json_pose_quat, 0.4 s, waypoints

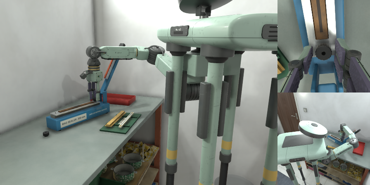R 556 398 104, 0 0 -100, 87 49 0, 36. Base. Camera -693 552 436, 92 -30 -24, -31 -95 1
{"arm": {"position": [0.556, 0.398, 0.104], "rotation": [0.002, 0.505, 0.863, 0.001], "gripper": 0.036}, "base": [0.000, 0.000, 0.000]}

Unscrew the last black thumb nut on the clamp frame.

{"arm": {"rotation": [0.002, 0.844, 0.536, 0.001]}}
